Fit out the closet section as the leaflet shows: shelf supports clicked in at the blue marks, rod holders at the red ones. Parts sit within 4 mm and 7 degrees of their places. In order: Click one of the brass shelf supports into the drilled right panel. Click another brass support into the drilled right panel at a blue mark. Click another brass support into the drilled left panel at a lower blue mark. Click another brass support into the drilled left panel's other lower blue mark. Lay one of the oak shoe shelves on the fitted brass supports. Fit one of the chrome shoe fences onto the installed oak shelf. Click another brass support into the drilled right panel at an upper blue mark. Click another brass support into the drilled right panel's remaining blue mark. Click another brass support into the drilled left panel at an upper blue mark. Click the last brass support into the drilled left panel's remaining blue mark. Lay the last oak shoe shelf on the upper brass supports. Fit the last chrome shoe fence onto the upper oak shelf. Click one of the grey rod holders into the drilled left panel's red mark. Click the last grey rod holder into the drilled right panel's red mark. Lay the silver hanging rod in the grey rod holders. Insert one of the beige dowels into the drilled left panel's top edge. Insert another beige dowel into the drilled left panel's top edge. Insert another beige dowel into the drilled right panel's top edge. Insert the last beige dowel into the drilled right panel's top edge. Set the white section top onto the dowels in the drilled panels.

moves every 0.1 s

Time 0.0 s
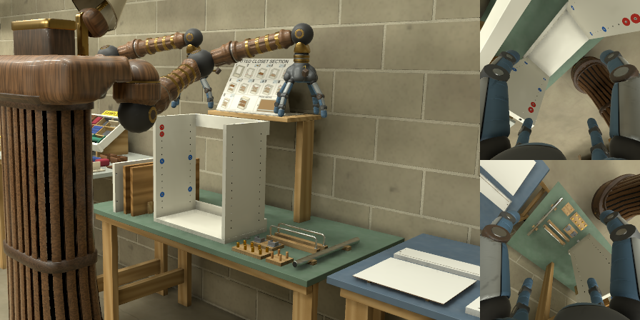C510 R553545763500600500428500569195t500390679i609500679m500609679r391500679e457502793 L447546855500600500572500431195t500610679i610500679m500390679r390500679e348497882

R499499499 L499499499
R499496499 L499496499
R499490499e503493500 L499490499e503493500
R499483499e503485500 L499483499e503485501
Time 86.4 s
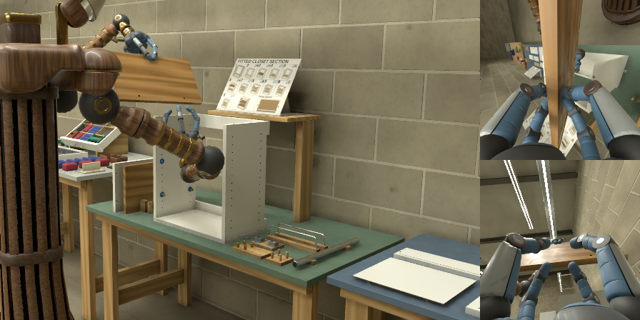C510 R430556856477408532497533594059t500461679i540500679m500540678r460500679e470588737 L393501892555565447418554481019t500516675i522491679m509477679r487504674e284524896

R478510520494502482500 L498496498497500497500
R486506513495501488500
R492502506497501493500
R497499501 L499495498497500498500
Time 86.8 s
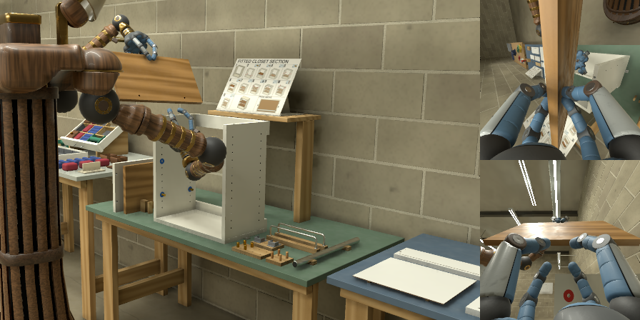C510 R422560863460417538507539592059t500461679i540500679m500540678r460500679e471582740 L393501892555564446419555481019t500516674i522491679m509477679r487504674e284525896

hold
hold
R500499498
hold
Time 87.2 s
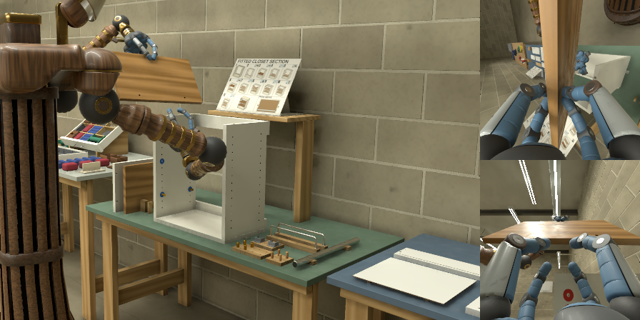C510 R422560864460417539507539592059t500461679i540500679m500540678r460500679e471581740 L393501892555563446419555480019t500516675i522491679m509477679r487504674e284525896

hold
hold
R499498497 L498496497
L498496496
hold
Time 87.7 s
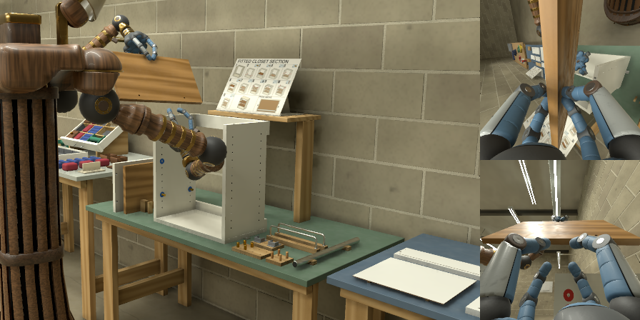C510 R422560864460417539507540592059t500461679i540500679m500540678r460500679e471581740 L393501892555563446419555480019t500516674i522491679m509477679r487504674e284526896

hold
hold
R491491495499504502500
R482482492497507503500
R480475495497506503500
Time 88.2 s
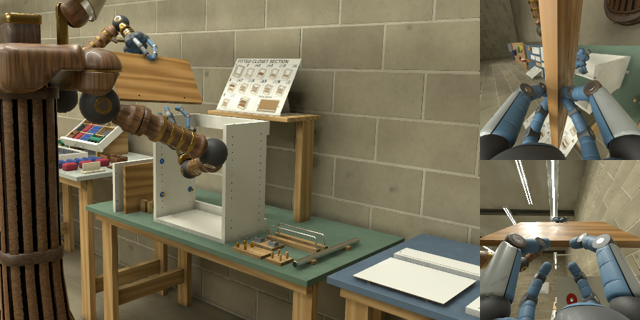C510 R418556863464417543511542590059t500461679i540500679m500540678r460500679e473583737 L393501892555563446419555480019t500516675i522491679m509477679r487504674e284526896

R482470501498504502500
R484469508499502501500
R486470513
R487470515
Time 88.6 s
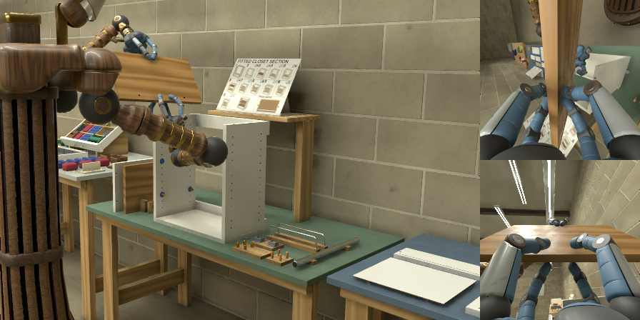C510 R411543867468417546513544589059t500461679i540500679m500540678r460500679e472581739 L393501892555563446419555480019t500516674i522491679m509477679r487504674e284526896

R488469514
R488469513 L499495497
R489470512e494484518
R489473511
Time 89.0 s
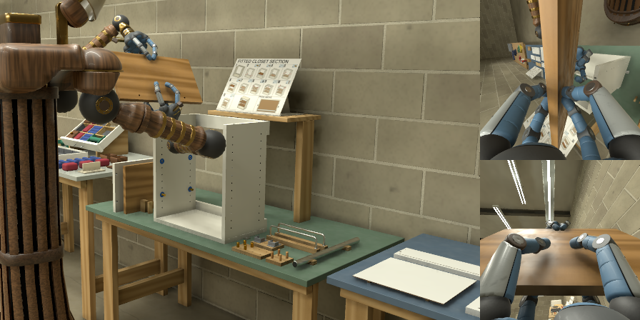C510 R406530874468417545513543589059t500461679i540500679m500540678r460500679e470574747 L393501892555563446419555480019t500516674i522491679m509477679r487504674e284525896

R491478509
R495488504
R498496499
hold
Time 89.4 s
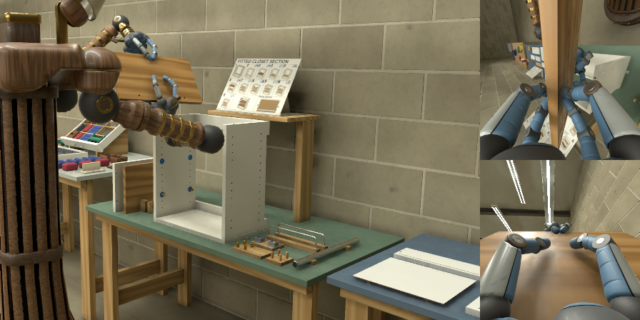C510 R404524877468417546514544589059t500461679i540500679m500540678r460500679e469572750 L393501892555563446419555480019t500516674i522491679m509477679r487504674e284525896

hold
Rt500503500i497500500m500498500r502500500
Rt500505500i495500500m500496500r505500500
Rt500505500
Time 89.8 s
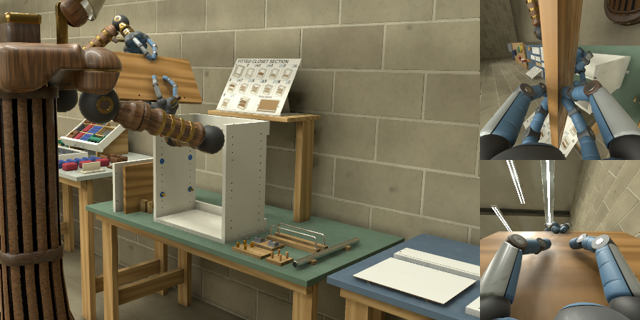C510 R404524877468417546514544589055t500463679i537500679m500538679r462500679e469572750 L393501891555563446419555480019t500516674i522491679m509477679r487504674e284525896

Rt500505500i495500500m500496500r505500500
Rt500505500i495500500m500496500r505500500
Rt500505500i495500500m500496500r505500500
Rt500505500i495500500m500496500r505500500
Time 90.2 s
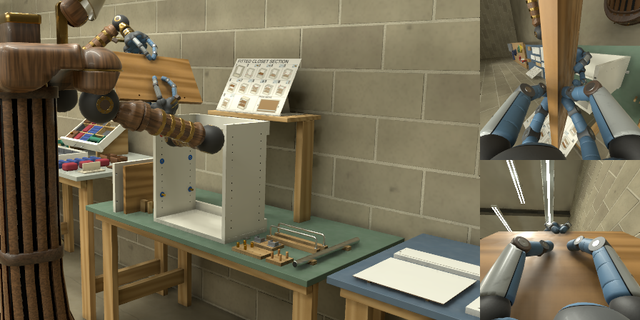C510 R404524877468417546514544589044t500470679i532500679m500533679r468500679e469572750 L393501892555563446419555480019t500516674i522491679m509477679r487504674e284525896

Rt500505500i495500500m500496500r505500500
Rt500505500i495500500m500496500r505500500
Rt500501500i495500500m500496500r505500500
Rt500499500i494500500m500495500r505500500
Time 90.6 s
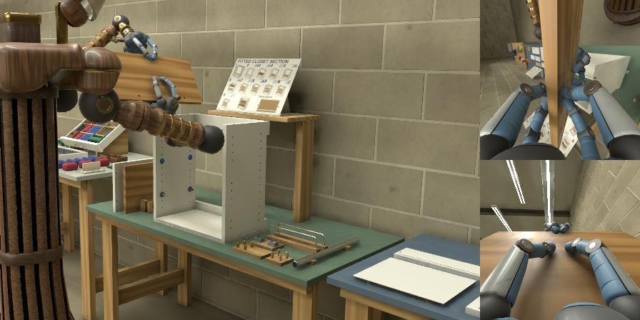C510 R404524877468417546513544589034t500475679i526500679m500529679r473500679e469572750 L393501892555563446419555480019t500516675i522491679m509477679r487504674e284525896

Ri499500500r501500500
Rm500495500
Rm500495500
Rt500510496i484500493m500488494r515500493
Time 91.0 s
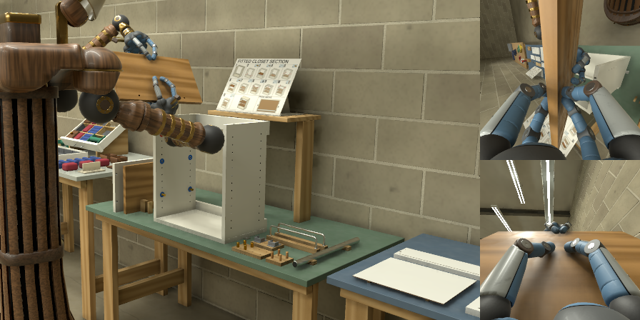C510 R404524877468417546514544589032t500473679i526499680m499524679r474500679e469572750 L393501892555563446419554480019t500516674i522491679m509477679r487504674e284525896

Rt500519489i471501483m501475484r528500484
Rt500526484i462501474m501466476r536499476
Rt500523486i468505478m504469479r531495479
Ri474509483m508473482r529490481
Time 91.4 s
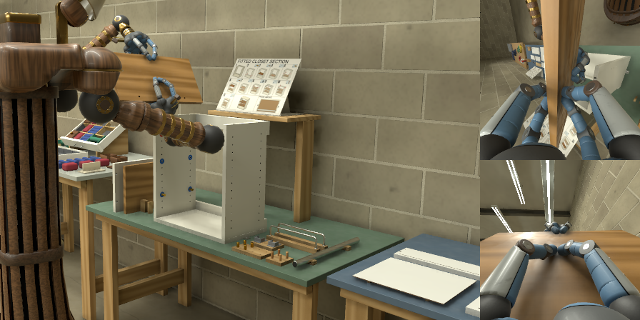C510 R404524877468417546513544589019t500479676i514492674m494518675r482507676e469572750 L393501891555563446419555481019t500516675i522491679m510477679r487504674e284525896

Ri477512485m509472481r529489481 Lm491514493
Ri477513485r529488480 Lm492513494
Ri477514484m506493499r529487480 Lm492512495
Rm506489495 Lm493512495
Rm507487494 Lm493512495
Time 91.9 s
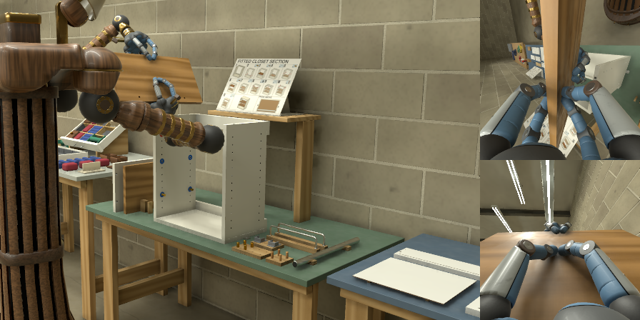C510 R404524877468417546513544589020t500481676i514494674m494520677r482508676e469572750 L393501891556563446419555481020t500516675i522491679m510477680r487504674e284525896

Rt500518488i477511484m507485492 Lm493511496
Rt500518489m507486493
hold
Rm506486493
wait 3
L499498498500500500500t500491495i482505490m496506498r511496494
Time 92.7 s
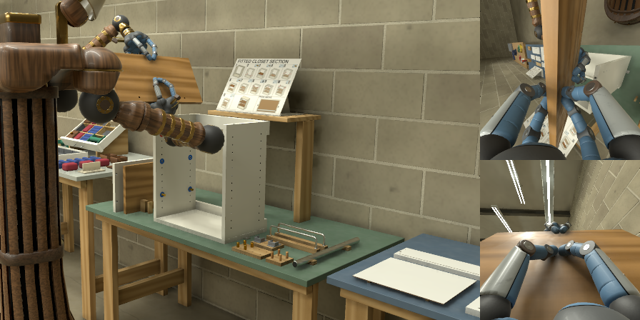C510 R404524877468417546513544589020t500481676i514494674m494520677r482508676e469572750 L393501892556563446419555480020t500516674i522491679m510477680r487504674e284526896

Lt500499500i499500500m500501500r501500500
Lt500501500i501500500m500499500r499500500
L498497498t500502500i502501500m500498500r498500500
Lt500502499i502501499m500498499r498499499
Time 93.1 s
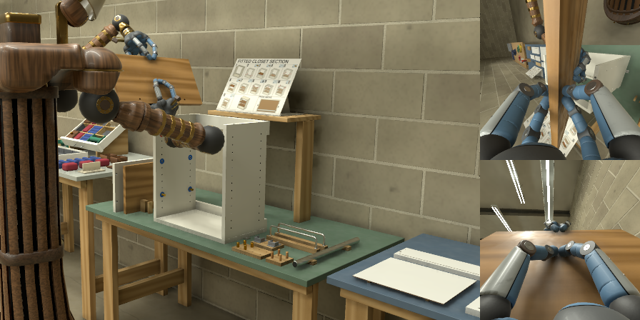C510 R404526877468417546513544589019t500482675i514495674m493521677r482509676e469572749 L393501892556563446419555480024t500519676i525491680m511475681r486504674e284525896

Lt500502499i503501499m500497499r497499500
Lt500511501i510504499m496490499r488498502
Lt500518503i510506500m493490499r484498504
Lt500517504i507506501m492493500r485498504
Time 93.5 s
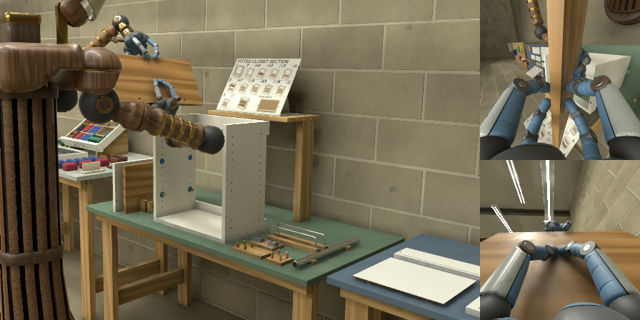C510 R404526877468417546514544589019t500483675i513496674m493521677r482510676e469572749 L393501892556563446419555480047t500533677i533496679m505466679r473502676e284526896

Lt500506502i503505500m494497500r490498503
Lt500499501
Lt500497500
hold
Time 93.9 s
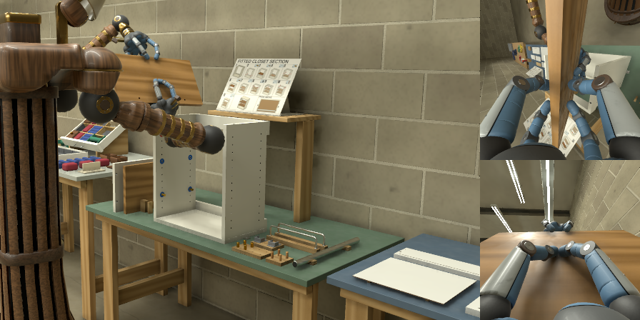C510 R404525877468417546514544589019t500483675i513496674m493521677r482510676e469572749 L393501892556563446419555480051t500535679i535499679m501465679r466500678e284526896

hold
L498494499m499500499
L495487503
L492481507m499500500
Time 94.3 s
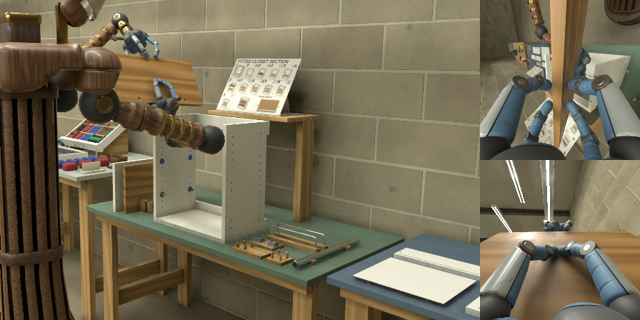C510 R404525877468417546514544589019t500483675i513496674m493521677r482510676e469572749 L392498893556563446419555480050t500535679i535500679m500465678r466500679e284524896

L491477509r499500500e507484500
L491477509e506483499
L492481507e507486500
L495487503
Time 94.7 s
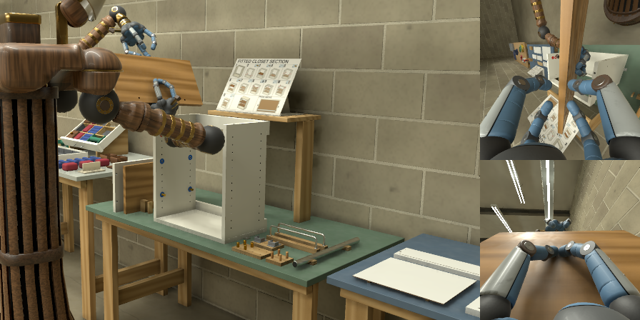C510 R404525877468417546514544589019t500483675i513496674m493521677r482510676e469572749 L388489898556563446419555480050t500535679i535500679m500465679r465500679e286517895

hold
hold
hold
hold
R503502492499504501500 L495509497503501501500
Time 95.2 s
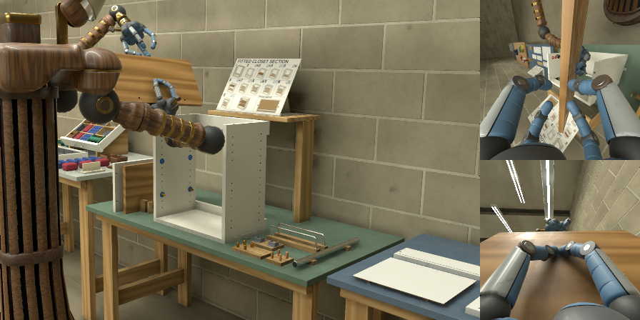C510 R404525877468417546514544589019t500483675i513496674m493521677r482510676e469572749 L388488898556563446419555480050t500535679i535500679m500465679r465500679e286516895

R507510486497509503500 L491521496506503502500
R512518480496512504500 L487530495508503503500e488515498
R514523476495515505500 L485536495510503504500e485516497
R515527474493517506500 L483538496511504504500e486517497
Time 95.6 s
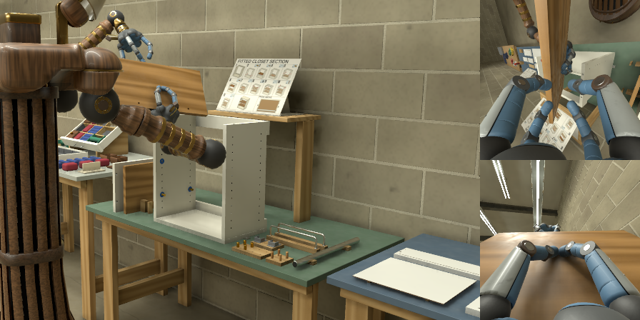C510 R410535870482420557526552581019t500483675i513496674m493522678r482510676e470586737 L383502898551571451416553490050t500535679i535500679m500465679r465500679e280522894

R515528473493517506500 L483539497512504505500e486516496
R517529474493517505500 L483540497512503506500e485517495
R517529476493517505500e483539470 L484539498511502506500e486516495
R517528477493517505500e480537473 L484538498511502506500e480506490
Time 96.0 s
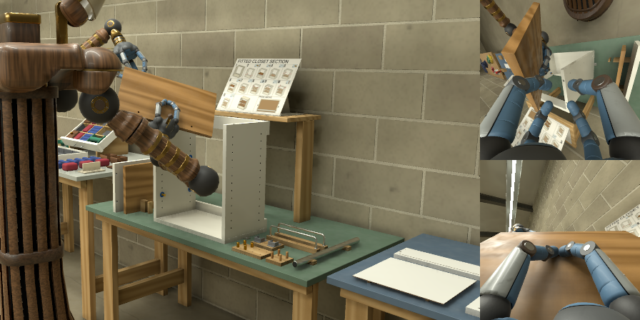C510 R418550859506428569541565564019t500483675i513496674m493522678r482511675e464607719 L376521898543582463412548503050t500535679i535500679m500465679r465500679e273530891

R517529478493517505500e476535475 L484539498512502506500e475498486
R520529480492517506500e475531478 L483539498513502506500e478503488
R524530483492517507500 L483539498512502507500e484510491
R530531488492516507500 L484539499512501507500e486515492
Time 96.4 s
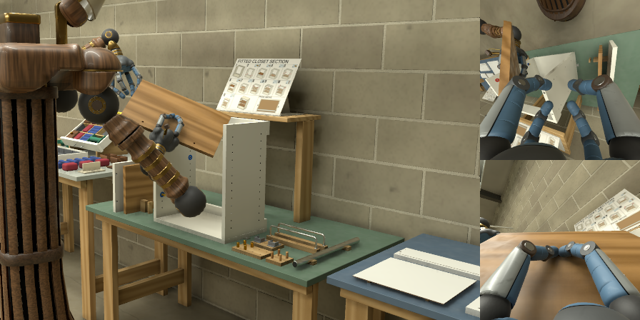C510 R428565851531440573548577542019t500484675i513496674m493522678r482511675e453622707 L368540898534591477408538514050t500535679i535500679m500465679r465500679e262532886

R534533492491515508500 L484539500512501506500e486516491
R535536496491515508500 L484540499512501506500e486516490
R534539499490514508500 L484539499513501507500e484515489
R529543502489511507500 L483538499513501507500e486514489
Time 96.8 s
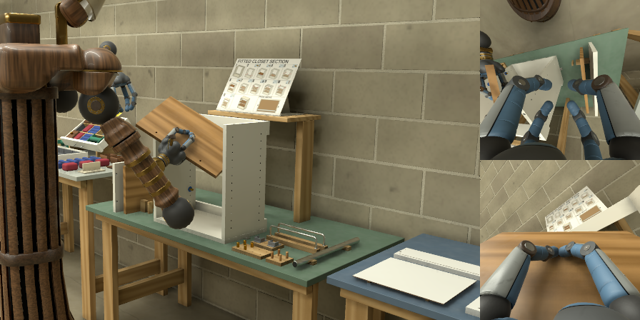C510 R445584849554457572545587519019t500484675i513497674m493523678r482511675e444630702 L361559900525597495406526522050t500535679i535500679m500465679r465500679e254540881

R523546504488509505500 L484536499511501506500e487515489
R516550507487507504500 L488529499509501505500e489512491
R512550508486505503500 L491520499507500504500
R509549508486504502500 L495511498504500502500
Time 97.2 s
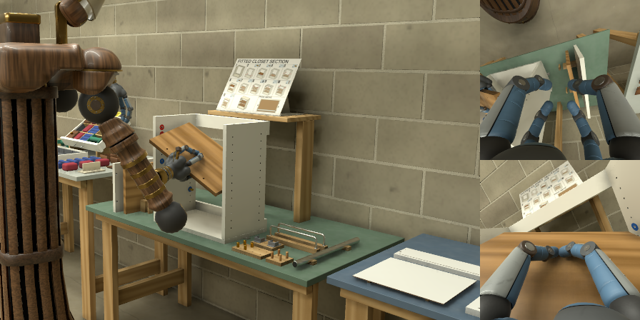C510 R453608852565476572539592495019t500484675i513497674m493523678r482512675e438633701 L355572901518598508405515526050t500535679i535500679m500465679r465500679e249545876

R508544508488503502500 L498503498
R505533506491502502500 L499499498
R502521503493501501500
R500509501
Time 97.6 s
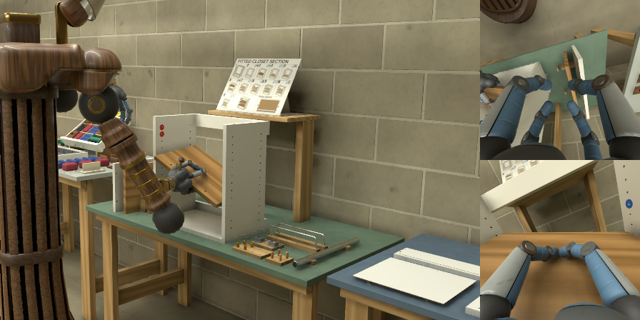C510 R456625855568489572536591480019t500485674i513497674m493523678r482512675e436634703 L355574901517598509404514526050t500535679i535500679m500465679r465500679e249546876

hold
hold
hold
hold
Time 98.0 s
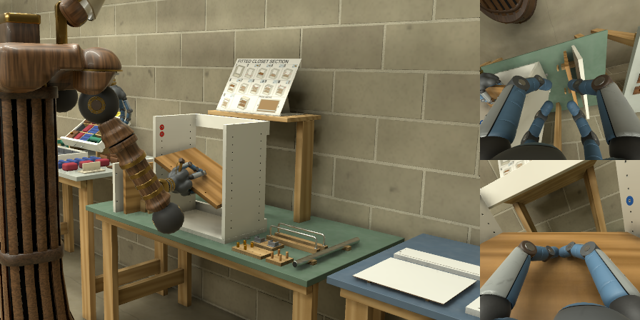C510 R456626855568490573536591479019t500485674i513497674m493523678r482512675e436634703 L355573901517598509404514526050t500535679i535500679m500465679r465500679e249546876

hold
hold
hold
hold
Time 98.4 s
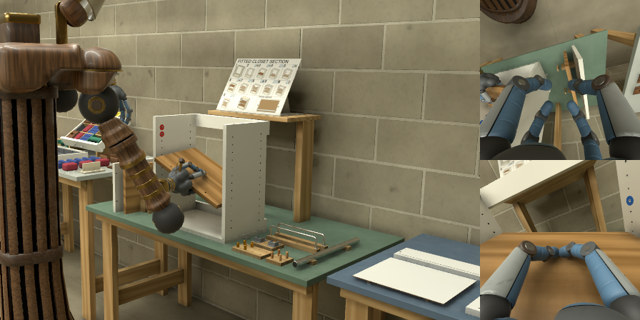C510 R456626855568490573536591479019t500485674i513497674m493523678r482512675e436634703 L355573901517598509404514526050t500535679i535500679m500465679r465500679e249546876

L499499499
hold
hold
hold
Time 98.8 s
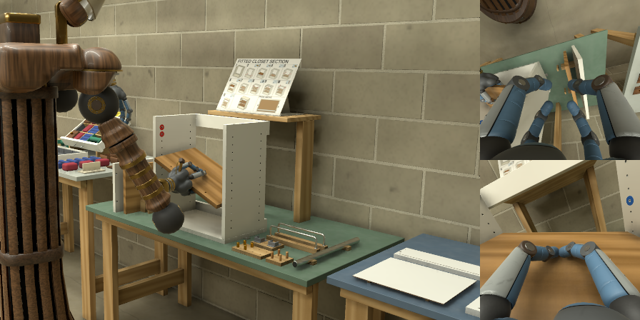C510 R456626855568490573536591479019t500485674i513497674m493523678r482512675e436634703 L355574901517598509404514526050t500535679i535500679m500465679r465500679e249546876

R502505501497500498500
R504513504493500496500
R505516505492499495500
R505516505492499495500
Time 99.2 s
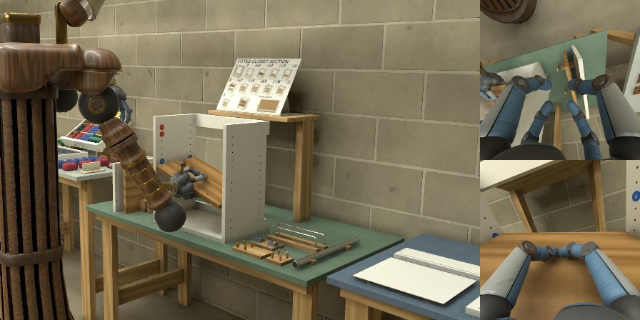C510 R458632857567494574539587471019t500485674i513497674m493523678r482512675e438633704 L355574901517598509404514526050t500535679i535500679m500465679r465500679e249546876

R504516504492500496500
R502515502493500496500
R501513500494500495500
R500512499494500495500
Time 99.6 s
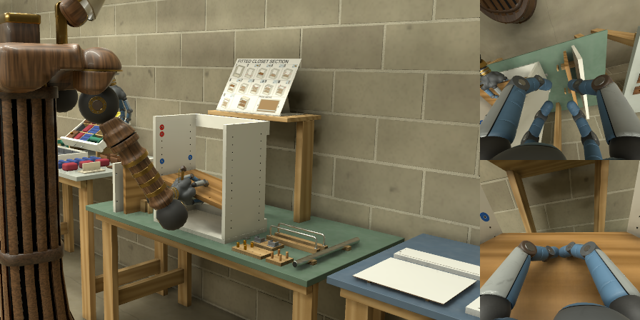C510 R459641859567499574545580460019t500485674i513497674m493523678r482512675e439632706 L355574901517598509404514526050t500535679i535500679m500465679r465500679e249546876

R500512500494500496500
R500511500495500496500
R500509499496500497500
R500508499496500498500
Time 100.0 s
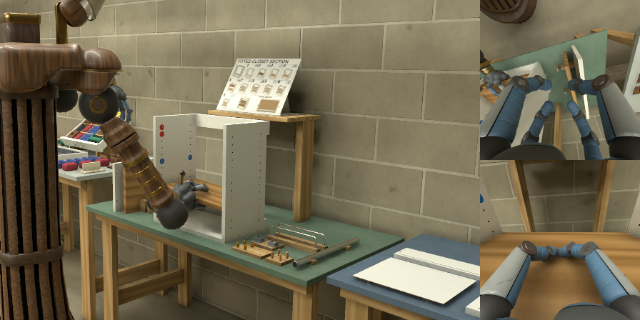C510 R460648860567502574549574454019t500485674i513497674m493523678r482512675e439632707 L355574901517598509404514526050t500535679i535500679m500465679r465500679e249546876

R500506499498500498500
R500505498499500498500
R500504498
R500502499
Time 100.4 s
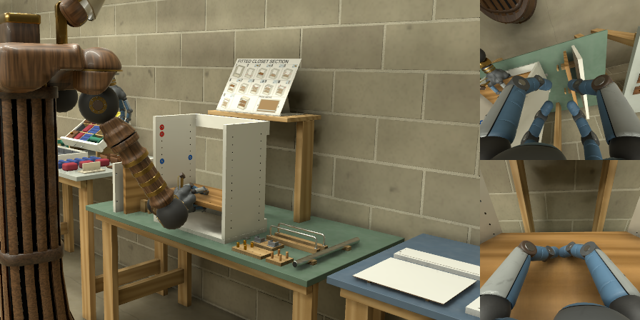C510 R460651860567503574550572452019t500485674i513497674m493523678r482512675e439632708 L355574901517598509404514526050t500535679i535500679m500465679r465500679e249546876

R499501499
L500499498
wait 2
Rt500511493i483507489m504488494r524490485
Rt500504498i494503497m502496499r508496497
Rt500499500i501500500m500501500r499500500
Rt500499500i501500500m500501500
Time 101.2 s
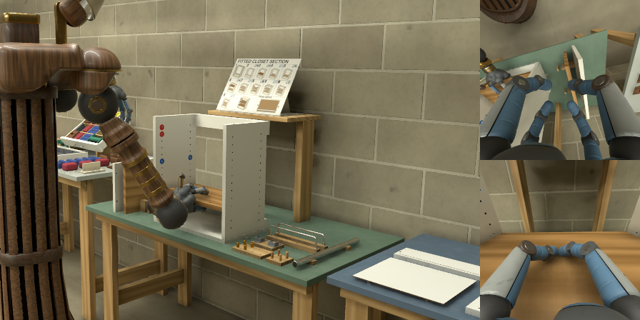C510 R460651860567503574550572452022t500483675i514496674m493524679r481512676e439632708 L355574901517598509404514526050t500535679i535500679m500465679r465500679e249546876

R500500499t500499499i502501499m500502499r499499499
Rt500498500i502501500r498499500
Rt500494501i508502501m502505500r493497501
Rt500488502i515503503m504506500r489495502
Rt500486503i516504504m505506501r490491502
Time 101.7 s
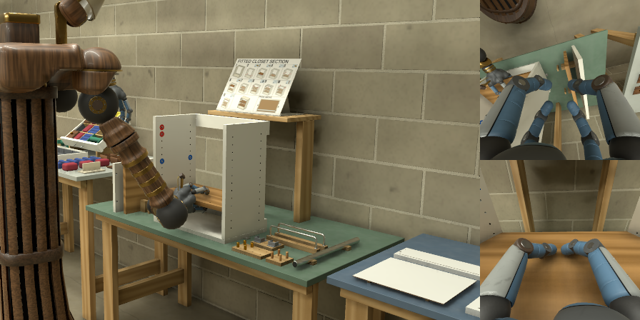C510 R460651860567503574550572452034t500475676i522497675m495529678r474509677e439632708 L355574901517598509404514526050t500535679i535500679m500465679r465500679e249546876

Rt500493502i510502503m504503501r494492502
Ri504501502m503502500
Rm502501500r499498501
R499499498r499499500
